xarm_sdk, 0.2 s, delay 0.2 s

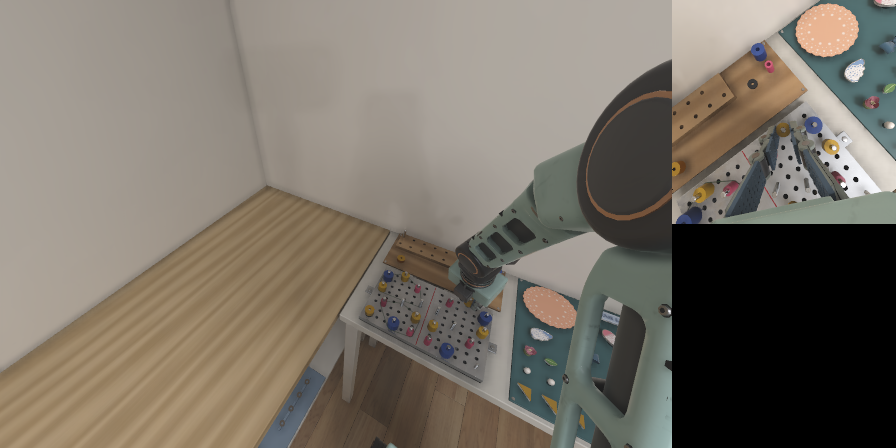R 498 129 49, 39 -12 -91, -29 -96 0, 21. Base. Camera -13 185 647, 60 45 -66, 60 -80 0
arm.set_servo_cartesian([497.6, 129.3, 49.4, -179.9, -24.0, -16.9])
arm.set_gripper_position(127)
base.move(0.0, 0.0, 0.0)

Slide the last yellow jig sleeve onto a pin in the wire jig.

arm.set_servo_cartesian([497.3, 129.2, 38.6, -179.9, -24.0, -16.9])
arm.set_gripper_position(98)
base.move(0.1, 0.1, 0.0)
